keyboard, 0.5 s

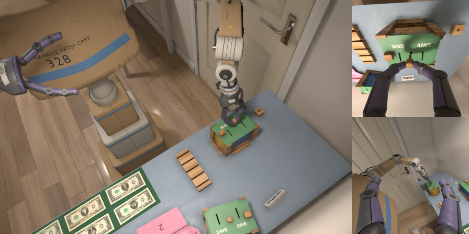R -320 421 416, 93 14 35, 27 41 -87, 126, tips 0 -74 146, 0 74 147. L 131 835 468, 16 95 -26, 86 0 52, 11, tips 0 13 146, 0 -14 146. Base. Camera 1770, -10 86 51, 99 11 0

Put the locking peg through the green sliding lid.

L> d5 f14 s1 j1 x11
